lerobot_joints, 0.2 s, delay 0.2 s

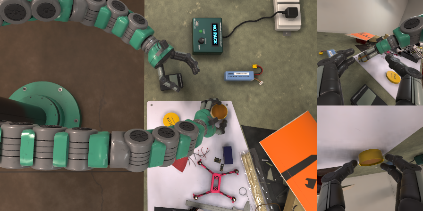R joints -12 25 14 6 28 15 -131, 998 -219 25, 67 27 -70, -24 96 14, 59, tips 0 -39 146, 12 43 147, -12 32 146. L joints -41 22 30 13 85 20 -32, 890 -94 116, 58 -81 -3, -80 -58 15, 71, tips 0 45 145, 12 -44 147, -12 -44 146. Camera 766 -269 937, 2 13 -99, 98 -18 0
{"right_j1.pos": -12.1, "right_j2.pos": 24.7, "right_j3.pos": 13.5, "right_j4.pos": 6.1, "right_j5.pos": 28.2, "right_j6.pos": 15.1, "right_j7.pos": -131.2, "right_grip.pos": 47, "right_thumb_x.pos": 0.0, "right_thumb_y.pos": -38.7, "right_thumb_z.pos": 145.9, "right_index_x.pos": 11.5, "right_index_y.pos": 42.8, "right_index_z.pos": 147.2, "right_middle_x.pos": -11.5, "right_middle_y.pos": 31.9, "right_middle_z.pos": 146.2, "left_j1.pos": -41.1, "left_j2.pos": 21.9, "left_j3.pos": 29.6, "left_j4.pos": 12.9, "left_j5.pos": 85.4, "left_j6.pos": 20.2, "left_j7.pos": -32.3, "left_grip.pos": 57, "left_thumb_x.pos": 0.0, "left_thumb_y.pos": 44.7, "left_thumb_z.pos": 145.2, "left_index_x.pos": 11.5, "left_index_y.pos": -44.0, "left_index_z.pos": 146.6, "left_middle_x.pos": -11.5, "left_middle_y.pos": -43.7, "left_middle_z.pos": 146.4}

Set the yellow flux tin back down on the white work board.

{"right_j1.pos": -12.0, "right_j2.pos": 24.2, "right_j3.pos": 13.5, "right_j4.pos": 6.5, "right_j5.pos": 27.2, "right_j6.pos": 15.1, "right_j7.pos": -130.8, "right_grip.pos": 60, "right_thumb_x.pos": 0.0, "right_thumb_y.pos": -46.9, "right_thumb_z.pos": 145.8, "right_index_x.pos": 11.5, "right_index_y.pos": 47.0, "right_index_z.pos": 146.8, "right_middle_x.pos": -11.5, "right_middle_y.pos": 45.5, "right_middle_z.pos": 146.7, "left_j1.pos": -41.1, "left_j2.pos": 21.9, "left_j3.pos": 29.6, "left_j4.pos": 12.9, "left_j5.pos": 85.4, "left_j6.pos": 20.2, "left_j7.pos": -32.3, "left_grip.pos": 57, "left_thumb_x.pos": 0.0, "left_thumb_y.pos": 44.8, "left_thumb_z.pos": 145.2, "left_index_x.pos": 11.5, "left_index_y.pos": -43.7, "left_index_z.pos": 146.5, "left_middle_x.pos": -11.5, "left_middle_y.pos": -43.6, "left_middle_z.pos": 146.4}
